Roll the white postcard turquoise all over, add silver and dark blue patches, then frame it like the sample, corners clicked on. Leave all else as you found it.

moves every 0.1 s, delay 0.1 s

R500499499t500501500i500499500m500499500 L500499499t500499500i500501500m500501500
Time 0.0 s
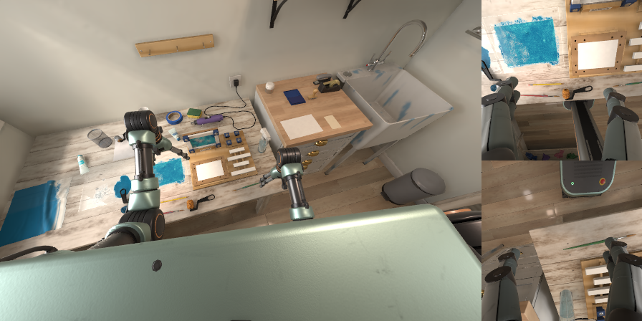C561 R547682327500600500401500488126t500425646i512574647m488574647e556627248 L426652342500600500599500512126t500575645i512426647m488426647e435619267 E493560

R501494502503500500500t500509500i500491500m500491500 L500494500505500501500t500491500i500509500m500509500
R502486508507499500500t500512500i500488500m500488500 L499485503512501502500t500488500i500512500m500512500
R504475514512499501500t500511500i500489500m500489500 L497475505522502505500t500489500i500511500m500511500
R505465520516498501500t500508499i500490499m500490499 L495466508531503507500t500491500i500511500m500511500
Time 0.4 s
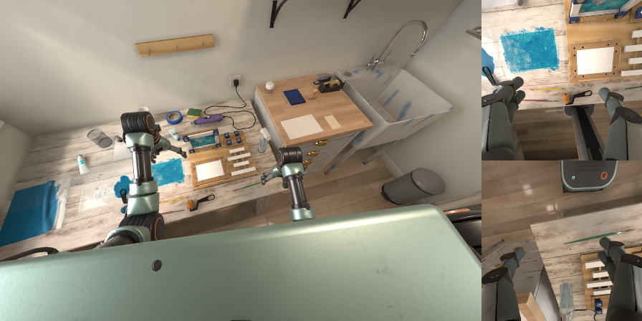C561 R548678330500600507401501487112t500435646i512564647m488564647e556627247 L425647343498599512599501511112t500566646i512436647m488436647e435620264 E493560

R506458524520498501500t500507500i500489500m500489500 L494459510538503508500t500493500i500511500m500511500
R506455527522498501500t500506500i500489500m500489500 L494456512540503509500t500494500i500511500m500511500
R506455529522498500500t500506500i500488500m500488500 L495460512537502509500t500494500i500511500m500511500
R507454530523498500500t500507500i500489500m500489500 L495465511533502509500t500494500i500511500m500511500
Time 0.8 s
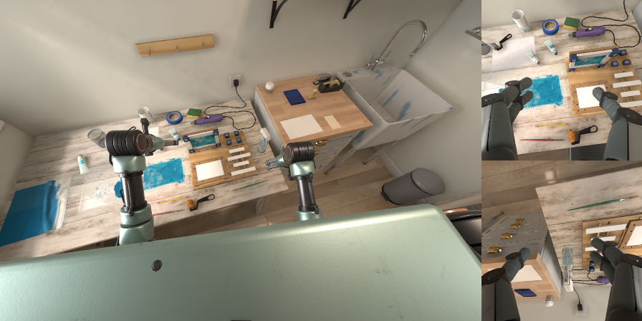C560 R550659343498593536401504485091t500443646i512551647m488551647e559627246 L423629350488577563599508509091t500557646i512448647m488448647e434625248 E493560

R507454530523498500500t500508500i500489500m500489500 L496474509526501507500t500493500i500511500m500511500
R507454530523498500500t500508500i500488500m500488500 L497481506519501505500t500492500i500511500m500511500
R506456529522498500500t500508500i500488500m500488500 L499489503510501503500t500491500i500512500m500512500
R506456529523498500500t500509500i500488500m500488500 L500496500504500501500t500491500i500512500m500512500
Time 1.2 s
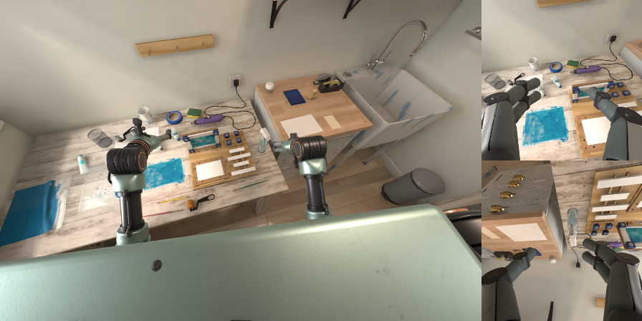C560 R553639357497576565402509484069t500452646i512538647m488538647e564627246 L421619354484550585598513511071t500549646i512461647m488461647e433626234 E493560

R506459526521498500500t500509500i500495500m500495500 Lt500491500i500505500m500505500
R505465522518499500500t500510500i500495500m500495500 Lt500491500i500506500m500506500
R504473517514499500500t500512500 Lt500489500
R503481511510499500500t500503499i500496499m500496499 Lt500499499i500502499m500502499
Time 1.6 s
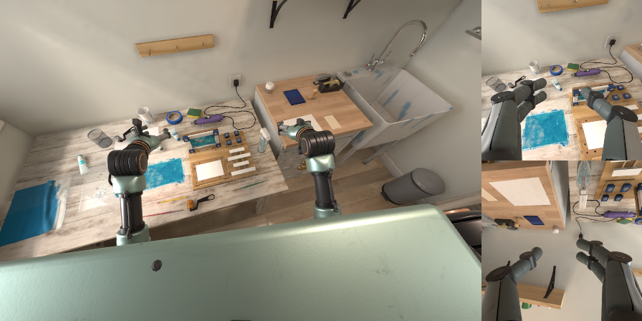C561 R555622368495554584402514485050t500463646i512530647m488530647e571626249 L421618354483548586598514511051t500538646i512470647m488470647e433626233 E493560

R501489506506500500500t500513497i500488497m500488497 Lt500490498i500509498m500509498
R501495501t500503499i500498499m500498499 Lt500495500i500501500m500501500
Rt500513497i500493498m500493498 Lt500491498i500506499m500506499
Rt500499501i500506501m500506501 Lt500482495i500511497m500511497
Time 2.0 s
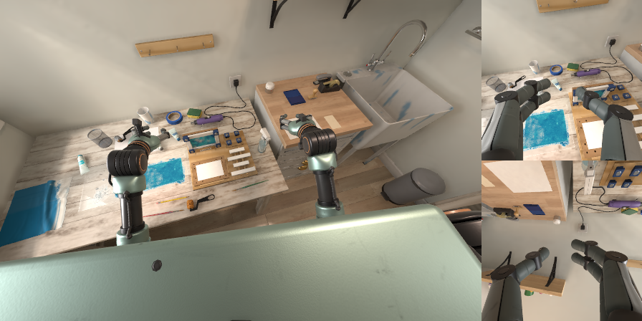C561 R556618371495548587402515486034t500472644i512523645m488523645e573626250 L421618354483548586598514511038t500530645i512475646m488475646e434626233 E493560

R500500499 L500499499t500500501i500497500m500497500
Rt500495502 Lt500505502i500494501m500494501
hold
L500498499
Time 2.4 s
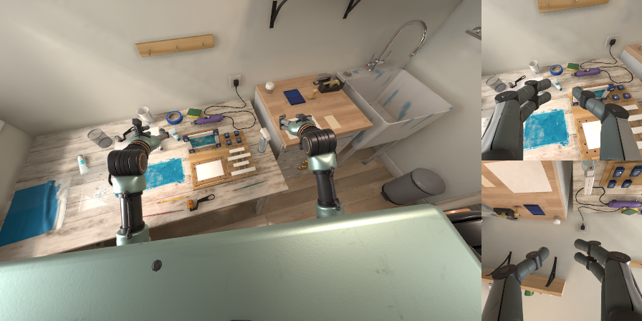C560 R556618371495548587402515486039t500471645i512528646m488528646e573626250 L421618354483548586598513511037t500528645i512474646m488474646e434626233 E493560

Lt500501500
hold
L500499498
hold
E503499
L500499499 E521492
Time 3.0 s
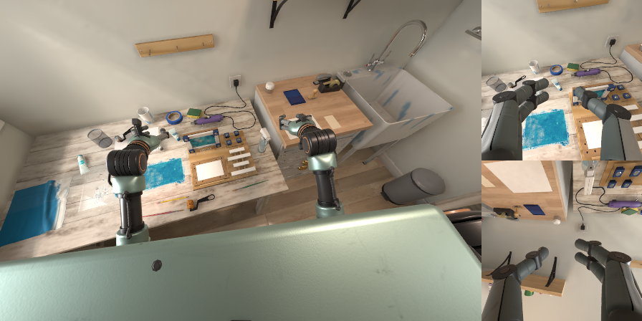C560 R556618371495548587402515486040t500471645i512528646m488528646e573626250 L421618354483548586598513511039t500529646i512472646m488472646e433626233 E493560

E548481
E572471
E577469
E560476
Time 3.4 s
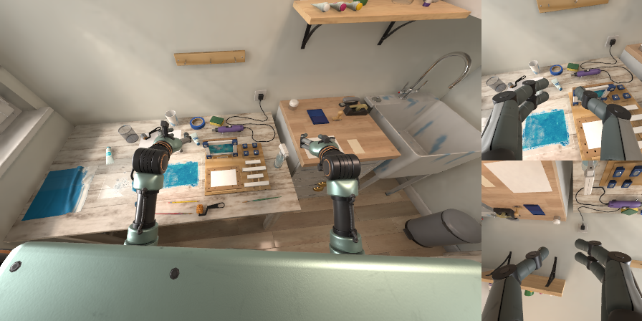C555 R587620352517548586402515511040t500471645i512528646m488528646e575627231 L453620369505548587598514487039t500529646i512472646m488472646e435628249 E507555

hold
hold
hold
hold
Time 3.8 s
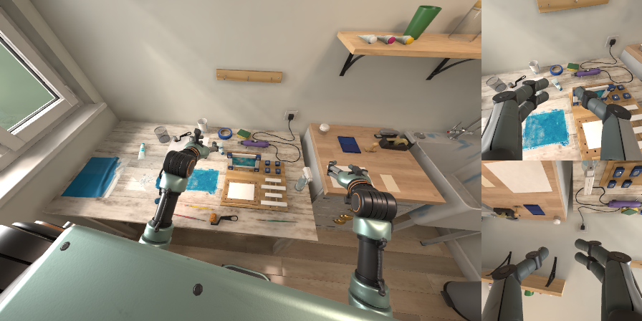C552 R601621340527548583404515522040t500471645i512528646m488528646e574628221 L469620373516548586596514475039t500529646i512472646m488472646e437628256 E514552

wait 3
B500502500
B499506498
B498512496
B497518495
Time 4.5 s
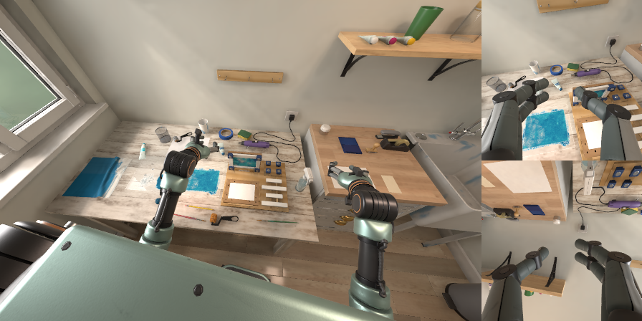C552 R601621340527548583404515522040t500471645i512528646m488528646e573628221 L469620373516548586596514475039t500529646i512472646m488472646e436628256 E514552

B496525493
B495531491
B494535490
B493541488
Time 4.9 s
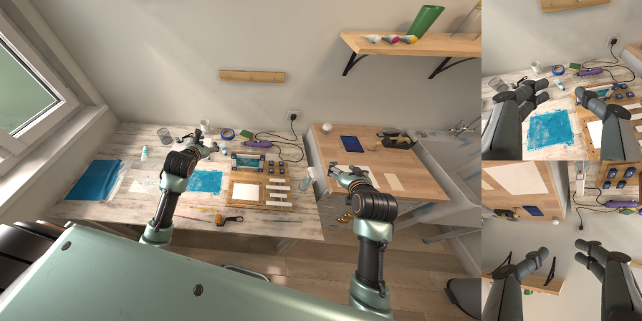C552 R601621340527548583404515522040t500471645i512528646m488528646e571628221 L469620373516548586596514475039t500529646i512472646m488472646e434628257 E514552

B493546486
B492551485
B492554484
B491558483
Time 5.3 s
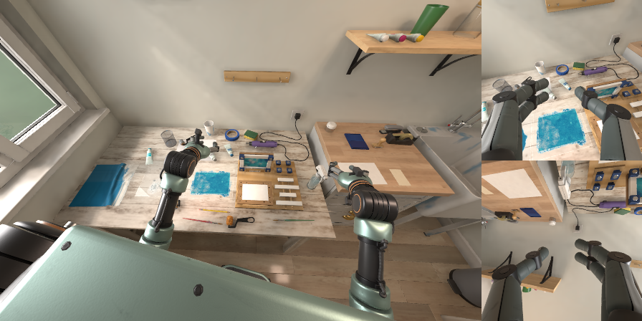C552 R601621340527548583404515522040t500471645i512528646m488528646e573628221 L469620373516548586596514475039t500529646i512472646m488472646e436628256 E514552

B490561482
B490563482
B490568480
B490570479
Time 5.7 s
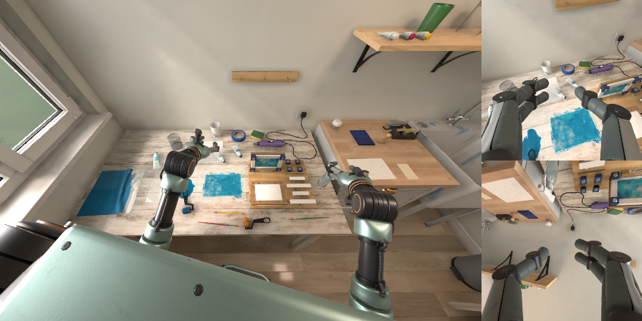C552 R601621340527548583404515522040t500471645i512528646m488528646e574628221 L469620373516548586596514475039t500529646i512472646m488472646e437628256 E514552

B489570479
B489572479
B489572479
B489572479
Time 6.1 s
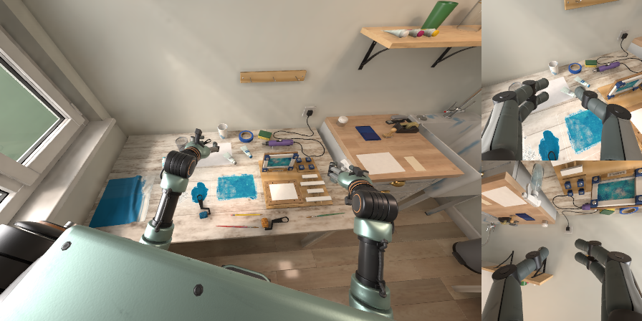C552 R601620340527548583404515522040t500471645i512528646m488528646e570628221 L469620374516548586596513475039t500529646i512472646m488472646e433628257 E514552

B489571479
B489571479
B489570479
B490567481
